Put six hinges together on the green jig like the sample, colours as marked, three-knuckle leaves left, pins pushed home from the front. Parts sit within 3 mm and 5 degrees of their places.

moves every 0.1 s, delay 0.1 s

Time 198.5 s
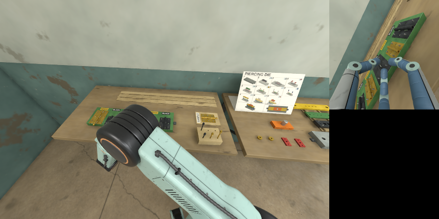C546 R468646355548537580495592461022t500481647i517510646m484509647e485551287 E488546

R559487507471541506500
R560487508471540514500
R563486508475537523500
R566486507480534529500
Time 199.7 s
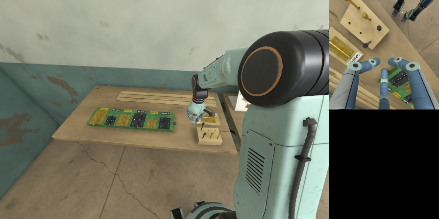C546 R549633359500600500401500484022t500481647i517510646m484509647e549519289 E488546

R526503501
R515503500
R507502500
hold
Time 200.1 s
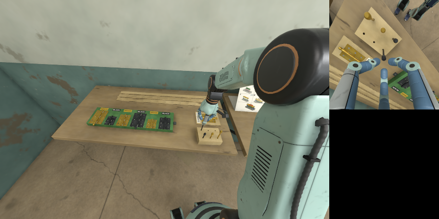C546 R559634359500600500401500484022t500481647i517510646m484509647e552519290 E488546

hold
hold
R500500500
hold
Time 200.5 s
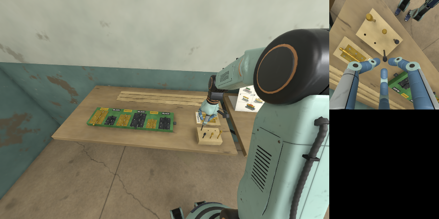C546 R559634359500600500401500484022t500481647i517510646m484509647e552519290 E488546

hold
R499505499
R498510499
R499513499
R500513499t500505500i497498501m505497500
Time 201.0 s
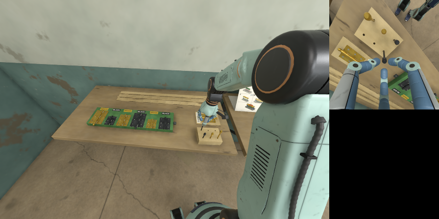C546 R559638359500600500401500484022t500481647i517510646m484509647e552520291 E488546

R500509500
R500505500t500505500i496497500m505497500
R500503500t500505500i495497500m505497500
Rt500505500i495497500m505497500
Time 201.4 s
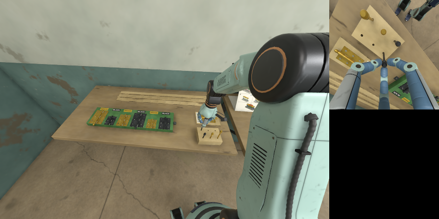C546 R559640359500600500401500484011t500487647i513508647m489507647e552521293 E488546

Rt500501500i499499500m503498500
Rt500508495i490494493m511494493
Rt500515490i480488485m520488485
Rt500521486i473485479m526485478
